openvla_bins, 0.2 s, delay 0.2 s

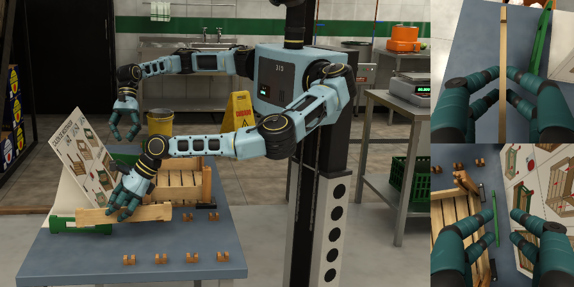R -306 -24 1587, -5 98 -21, -100 -4 4, 20, tips 19 -18 131, 19 18 131, -19 18 131, -19 -18 131. L -270 187 1274, -58 81 11, -25 -30 92, 1, tips 19 9 129, 19 -8 129, -19 -8 129, -19 9 129. Base. Camera 665, 2 -95 -30

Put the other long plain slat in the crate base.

128 128 128 128 128 128 46 128 128 128 128 128 128 128 128 128 128 128 128 132 121 132 128 134 130 0 128 128 128 128 128 128 128 128 128 128 128 128 128 128 128
